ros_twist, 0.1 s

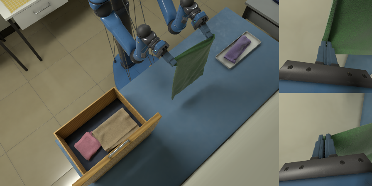R 686 -185 1389, 95 8 -31, -32 -1 -95, 7. L 685 73 1390, 94 -14 -31, -32 0 -95, 3. Base. Camera 1135 -680 2425, -37 22 -90, 63 77 -7

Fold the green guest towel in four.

right_twist: {linear: {x: 0.130, y: -0.001, z: -0.012}, angular: {x: -0.01, y: 0.06, z: 0.02}}
right_gripper: {position: 0.007}
left_twist: {linear: {x: 0.131, y: -0.001, z: -0.016}, angular: {x: 0.00, y: 0.07, z: 0.01}}
left_gripper: {position: 0.000}
cmd_vel: {linear: {x: 0.000, y: 0.000}, angular: {z: 0.00}}
